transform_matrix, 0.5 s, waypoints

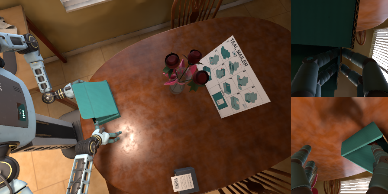R 350 -184 901, 34 26 -90, -71 71 -6, 112, tips 19 -63 131, 19 70 129, -19 78 125, -19 -63 131. L 307 131 862, 98 3 -17, -4 100 -7, 0, tips 18 9 130, 19 -6 129, -19 -9 130, -19 6 129. Base. Camera 505 -310 1825, 11 24 -96, 93 -37 1
right matrix: -0.620 -0.706 0.343 0.350 -0.657 0.706 0.265 -0.184 -0.429 -0.061 -0.901 0.901; gripper: 0.112; thumb: 0.019 -0.063 0.131; index: 0.019 0.070 0.129; middle: -0.019 0.078 0.125; ring: -0.019 -0.063 0.131
left matrix: -0.169 -0.044 0.985 0.307 -0.077 0.997 0.031 0.131 -0.983 -0.071 -0.172 0.862; gripper: 0.000; thumb: 0.018 0.009 0.130; index: 0.019 -0.006 0.129; middle: -0.019 -0.009 0.130; ring: -0.019 0.006 0.129
base: 0.000 0.000 0.000

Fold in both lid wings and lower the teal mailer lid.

right matrix: -0.488 -0.841 -0.232 0.411 -0.740 0.258 0.621 -0.080 -0.463 0.475 -0.748 0.910; gripper: 0.110; index: 0.019 0.063 0.131; middle: -0.019 0.063 0.131
left matrix: -0.170 -0.044 0.984 0.308 -0.076 0.997 0.031 0.131 -0.982 -0.070 -0.173 0.861; thumb: 0.018 0.005 0.128; index: 0.019 0.002 0.126; middle: -0.019 0.002 0.125; ring: -0.019 0.002 0.127
